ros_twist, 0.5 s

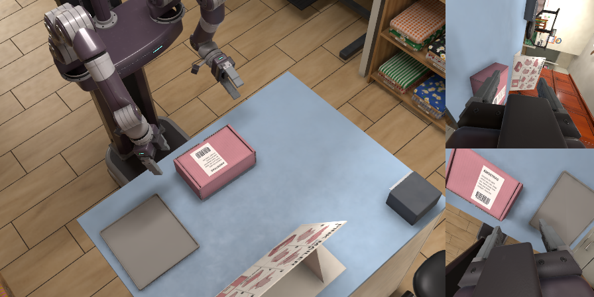R 508 -189 198, 19 17 -97, 62 -78 -2, 80. L 445 179 171, 96 -10 -27, 27 -3 96, 80. Base. Camera 1370 -549 1584, -46 32 -83, 65 76 -7

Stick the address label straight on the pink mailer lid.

finished: true
